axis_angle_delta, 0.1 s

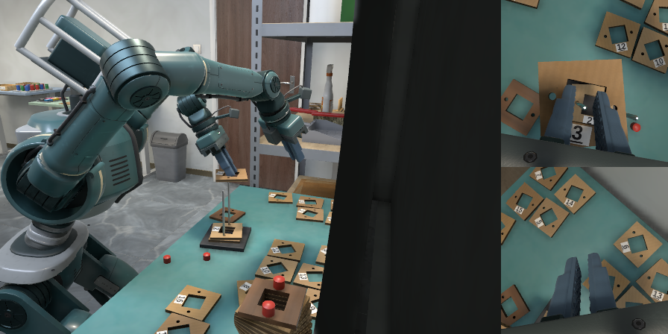R 563 -61 1036, 46 31 -83, 54 -84 -2, 10. L 401 15 971, 48 -11 -87, -23 -97 0, 20. Base. Camera 393 -896 1281, 6 95 -31, 100 -6 1

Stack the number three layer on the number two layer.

right position: 3.9 -0.9 1.1; rotation: -0.19 0.15 -0.97 9.3; gripper: 1.0
left position: -0.3 -0.3 -0.1; rotation: -0.43 0.90 0.03 0.4; gripper: 2.3
base: 0.0 0.0 0.0
